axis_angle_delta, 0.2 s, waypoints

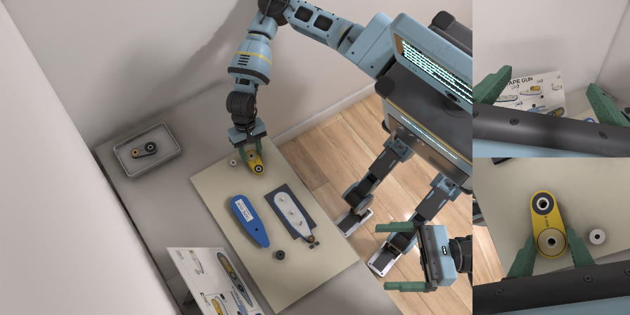R 384 -393 32, 13 36 -93, 95 -32 1, 44. L 515 118 480, 72 -69 -7, -69 -71 -11, 110. Base. Camera 911 126 1444, -31 -34 -89, -73 69 -2

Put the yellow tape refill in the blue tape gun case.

right position: 0.0 0.1 2.5; rotation: 0.39 -0.92 0.00 0.5; gripper: 3.4
left position: 0.0 0.0 0.0
base: 0.0 0.0 0.0
